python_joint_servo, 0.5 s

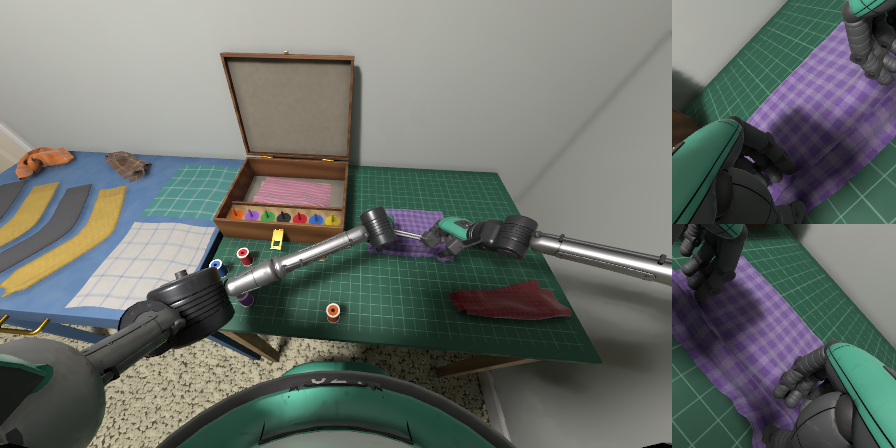R joints 63 77 -93 113 38 -32 50, 440 -284 16, 0 2 -100, 97 24 1, 25, tips 15 26 124, 21 67 126, 4 66 125, -13 65 122, -28 69 110. L joints 43 5 -69 86 9 -73 54, 456 -126 17, -1 -1 -100, -96 29 1, 26, tips 15 -27 125, 21 -67 126, 4 -68 125, -13 -67 122, -28 -69 109. Torso joints 301. Base. Head 0 48. Camera 108 0 549, 61 0 -79, 0 -100 0
right.servo_j([1.098, 1.341, -1.629, 1.975, 0.662, -0.554, 0.874])
right.gripper.move(0.025)
right.move_thumb(0.015, 0.026, 0.124)
right.move_index(0.021, 0.067, 0.126)
right.move_middle(0.004, 0.066, 0.125)
right.move_ring(-0.013, 0.065, 0.122)
right.move_little(-0.028, 0.069, 0.110)
left.servo_j([0.748, 0.087, -1.204, 1.505, 0.161, -1.273, 0.950])
left.gripper.move(0.026)
left.move_thumb(0.015, -0.027, 0.125)
left.move_index(0.021, -0.067, 0.126)
left.move_middle(0.004, -0.068, 0.125)
left.move_ring(-0.013, -0.067, 0.122)
left.move_little(-0.028, -0.069, 0.109)
torso.move(0.301)
base.move(0.000, 0.000, 0.000)
head.move(0.000, 0.839)

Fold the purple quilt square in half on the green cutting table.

right.servo_j([1.099, 1.338, -1.628, 1.971, 0.668, -0.554, 0.869])
right.gripper.move(0.028)
right.move_thumb(0.015, 0.025, 0.124)
right.move_index(0.021, 0.068, 0.126)
right.move_middle(0.004, 0.069, 0.126)
right.move_ring(-0.013, 0.069, 0.121)
right.move_little(-0.028, 0.071, 0.109)
left.servo_j([0.761, 0.090, -1.218, 1.498, 0.173, -1.267, 0.962])
left.gripper.move(0.028)
left.move_thumb(0.015, -0.026, 0.125)
left.move_index(0.021, -0.068, 0.126)
left.move_ring(-0.013, -0.068, 0.122)
left.move_little(-0.027, -0.071, 0.109)
base.move(0.000, 0.000, 0.001)
